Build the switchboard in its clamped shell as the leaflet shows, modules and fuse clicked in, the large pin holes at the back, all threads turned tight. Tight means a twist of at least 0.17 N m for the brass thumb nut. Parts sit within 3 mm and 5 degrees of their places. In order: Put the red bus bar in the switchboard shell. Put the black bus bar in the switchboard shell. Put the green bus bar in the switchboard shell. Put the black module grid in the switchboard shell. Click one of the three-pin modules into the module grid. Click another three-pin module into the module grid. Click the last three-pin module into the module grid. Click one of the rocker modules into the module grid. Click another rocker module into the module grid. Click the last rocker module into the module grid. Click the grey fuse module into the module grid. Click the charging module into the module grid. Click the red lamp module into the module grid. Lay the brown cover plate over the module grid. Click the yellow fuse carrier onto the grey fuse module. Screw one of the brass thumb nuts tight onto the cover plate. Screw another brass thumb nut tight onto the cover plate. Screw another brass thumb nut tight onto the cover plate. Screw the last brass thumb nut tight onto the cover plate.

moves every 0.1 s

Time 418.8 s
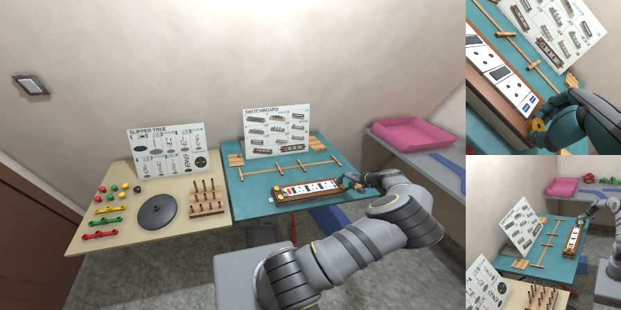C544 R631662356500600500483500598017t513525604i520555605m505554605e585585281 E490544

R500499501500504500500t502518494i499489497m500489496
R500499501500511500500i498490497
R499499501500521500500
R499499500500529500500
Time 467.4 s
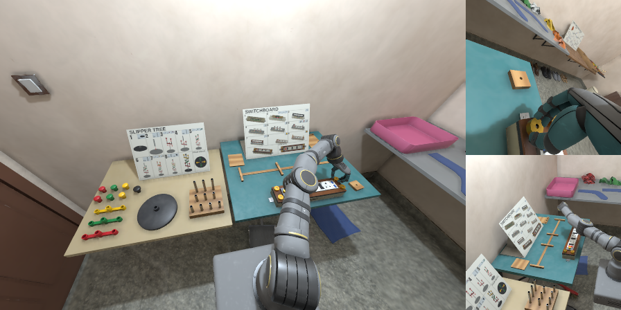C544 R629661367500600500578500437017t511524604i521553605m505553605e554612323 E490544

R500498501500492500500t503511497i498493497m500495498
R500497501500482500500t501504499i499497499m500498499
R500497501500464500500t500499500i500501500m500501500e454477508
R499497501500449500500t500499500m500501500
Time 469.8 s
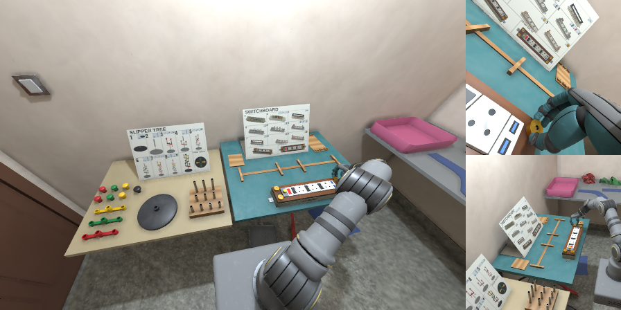C544 R629661368500600499511501599017t510524604i521553605m505552605e574583299 E490544

R499501499499571500500
R499502499499572499500t505517495
R499502499500571499500t505516495
R499501500500569498500
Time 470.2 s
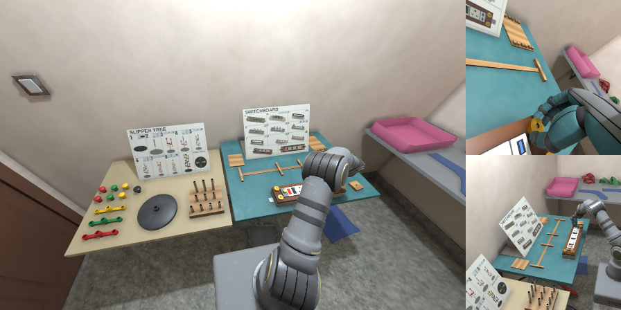C544 R629662367498600499581503558016t512526604i521554606m506554605e555578309 E490544

R499499501500569498500
R499498502499569497500t504514496i497488497m499491497
R499497503499569497500
R499498503499568497500
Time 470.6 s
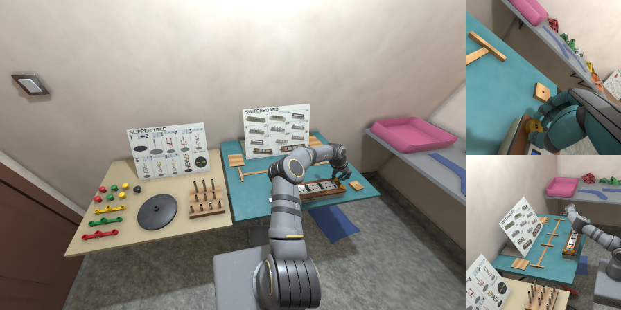C544 R629661367498600500598502482016t512524604i521553606m505552605e540598324 E490544

R499499502498558497500
R498501501498544498500
R498503500498527499500t502512496
R498504500499514500500t502513496
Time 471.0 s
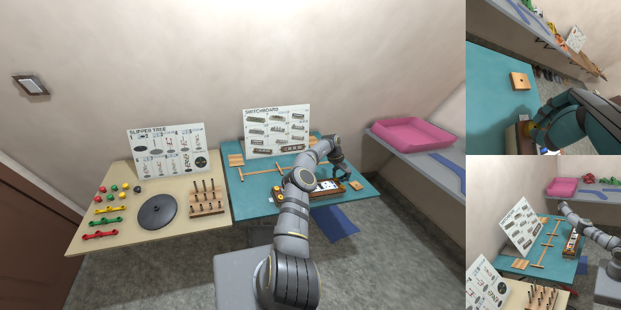C544 R629660368500600500579499438010t513528603i520549605m505551605e553611324 E490544

hold
hold
hold
R498504501500499500500
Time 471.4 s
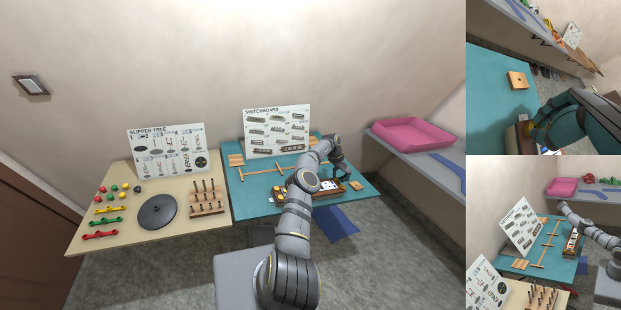C544 R629660368500600500577499436009t513528604i520549605m505552605e556612323 E490544

R498503501500492500500t501510496i499496498m500494497
R498502501500482501500t500502499i500502500m500500499e468491509
R499502501499466501500t500494500i500508500m501506500
R499502501499451500500t499491501i500510500m501507500
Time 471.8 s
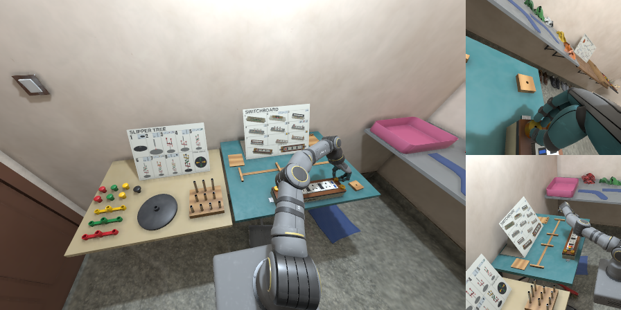C544 R629660368499600500590501457013t513528603i519552604m505554605e547609325 E490544

R499502500499439500500t499489502i501511501m501507501
R498503499499432500500t499489502
R498503498500430500500i500502500m500501500
R498502499500431500500t500499500i500499500
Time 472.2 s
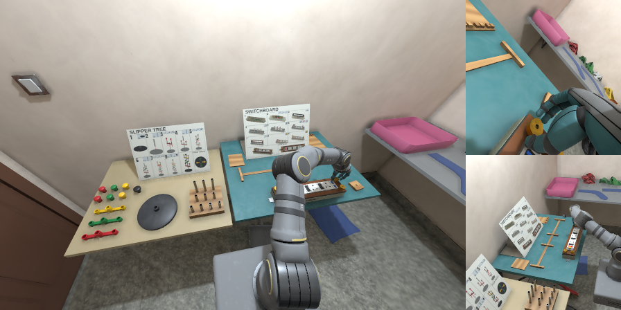C544 R629661367498600499595502532030t514518605i520560605m506559605e541590321 E490544

R498500500500431499500t500502500
R499499501500430499500t497501500
R501498501502428499500t495500500e568493451
R502497502503427499500t493498500
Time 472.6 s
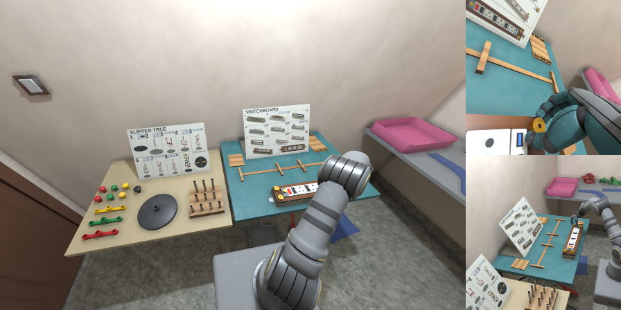C544 R628661367499600497541503591026t515521604i520559605m505559605e563577304 E490544

R502497502503427500500t494497500
R502497502503428501500
R501500499502439501500t501499500
R501503497501455501500
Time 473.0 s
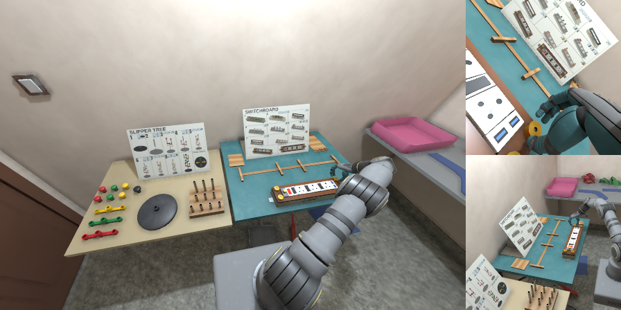C544 R628661368501600499465501594028t511519604i520559605m506559605e578591300 E490544

R500504497500473501500
hold
hold
Rt500501500i500499500m500499500
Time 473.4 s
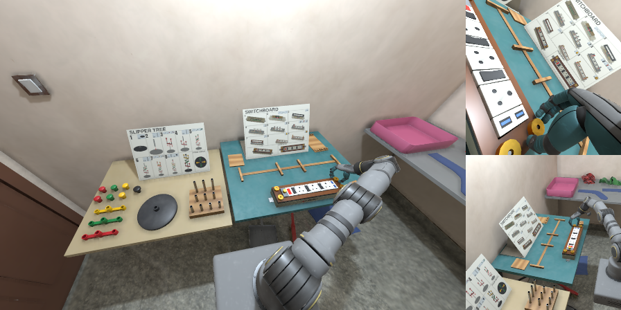C544 R629662368500600499450501586028t512519604i520559605m506559605e583602301 E490544

Rt500505500i500495500m500495500
hold
Ri500495500m500495500
Rt500499500i500495500m499500500
Rt500501500i500498500m500499500
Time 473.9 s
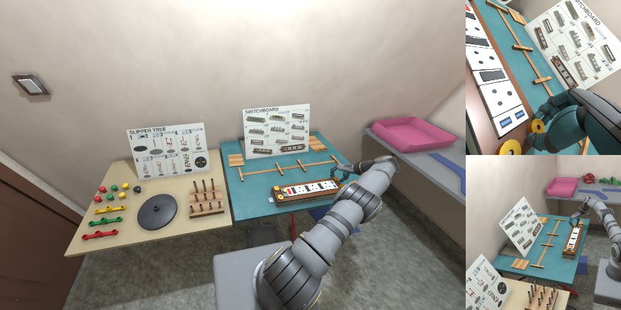C544 R628662368500600499450501586021t512522605i520554606m505556605e583602301 E490544

Rt501512497i499495498m500494498
Rt502521493i498492497m500490496
Rt502517495i499493498m500492497
R500500500500506500500t502518494i499492497m499491496
R500499501500513500500t502518494
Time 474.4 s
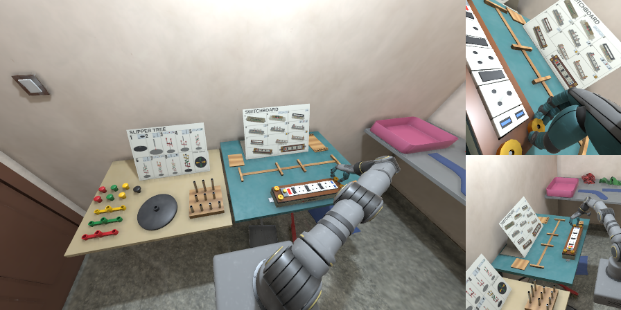C544 R629662368500600499453501588017t512524604i521553605m505554605e582601301 E490544

R499499500500523500500t502520493i498490497m499489496
R499499500500531500500t502521493
R499499500500536499500
R499500500500537499500t503524491i498489496m500489495
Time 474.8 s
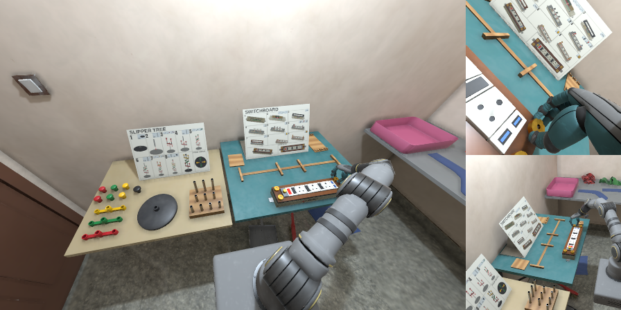C544 R629662368500600499487501599016t512524604i521553605m504553605e578588299 E490544

R499500500500538499500t503526489i497487495m500488494
R500500500500538500500t504527489m500487494
R500499500500535500500
R500499500500530500500
